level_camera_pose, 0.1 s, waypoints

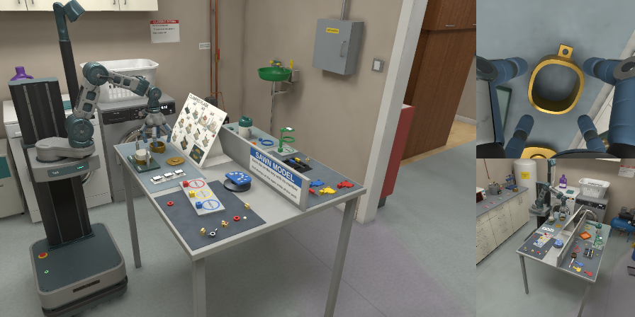R -422 729 1710, 0 100 0, 100 0 8, 100, tips 0 -60 157, 59 0 157, 0 60 157, -59 0 157. Base. Camera 1667, 1 44 90, 100 -3 0
R395682677500600500600500508100t500500500i500500500m500500500r500500500 B500500500

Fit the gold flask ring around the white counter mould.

R395689677500600500600500508100t500501500m500499500r501500500
